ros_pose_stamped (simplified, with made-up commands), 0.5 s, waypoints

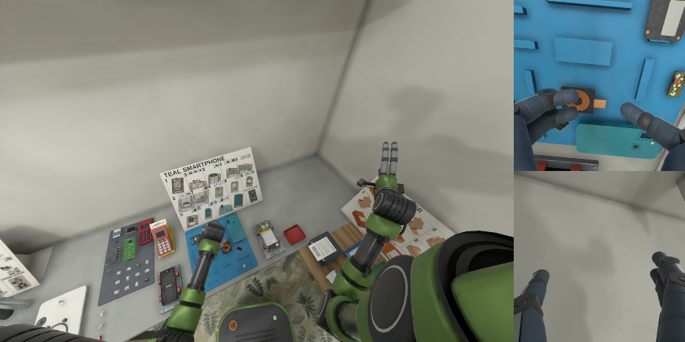R 500 -539 1274, 87 -46 20, -3 34 94, 126, tips 0 -75 146, 12 74 147, -12 74 147. L 478 141 802, -3 -1 -100, 96 29 -3, 47, tips 0 33 130, 12 -31 131, -12 -31 131. Base. Camera 111 -12 1707, 67 -9 -73, -13 -99 0
right_pose: {position: {x: 0.5004, y: -0.5386, z: 1.2739}, orientation: {x: 0.490, y: 0.403, z: 0.299, w: 0.713}}
right_gripper: {position: 0.1261}
right_thumb: {thumb_x: 0.0000, thumb_y: -0.0749, thumb_z: 0.1456}
right_index: {index_x: 0.0115, index_y: 0.0737, index_z: 0.1467}
right_middle: {middle_x: -0.0115, middle_y: 0.0737, middle_z: 0.1467}
left_pose: {position: {x: 0.4784, y: 0.1407, z: 0.8022}, orientation: {x: -0.597, y: -0.802, z: 0.014, w: 0.011}}
left_gripper: {position: 0.0471}
left_thumb: {thumb_x: 0.0000, thumb_y: 0.0327, thumb_z: 0.1297}
left_index: {index_x: 0.0115, index_y: -0.0315, index_z: 0.1307}
left_middle: {middle_x: -0.0115, middle_y: -0.0315, middle_z: 0.1308}
base: {forward: 0.0000, left: 0.0000, turn_left: 0.000}

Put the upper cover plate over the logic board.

right_pose: {position: {x: 0.5005, y: -0.5383, z: 1.2739}, orientation: {x: 0.490, y: 0.403, z: 0.298, w: 0.713}}
right_thumb: {thumb_x: 0.0000, thumb_y: -0.0748, thumb_z: 0.1456}
right_index: {index_x: 0.0115, index_y: 0.0736, index_z: 0.1468}
right_middle: {middle_x: -0.0115, middle_y: 0.0736, middle_z: 0.1467}
left_pose: {position: {x: 0.5146, y: 0.2659, z: 0.7865}, orientation: {x: -0.594, y: -0.804, z: -0.014, w: -0.010}}
left_thumb: {thumb_x: 0.0000, thumb_y: 0.0329, thumb_z: 0.1299}
left_index: {index_x: 0.0115, index_y: -0.0315, index_z: 0.1306}
left_middle: {middle_x: -0.0115, middle_y: -0.0316, middle_z: 0.1307}
